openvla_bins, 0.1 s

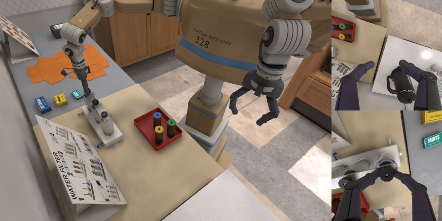R -405 -106 1065, -4 69 72, -33 -69 64, 29, tips 0 -23 147, 0 23 147. L 232 15 586, -3 69 72, 83 42 -37, 54, tips 0 35 146, 0 -35 147. Base. Camera 888, 4 -69 -72

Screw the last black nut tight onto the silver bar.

128 128 128 127 144 144 24 128 133 126 128 121 125 128 128 128 128 128 128 109 128 128 128 128 128 128 128 128 128
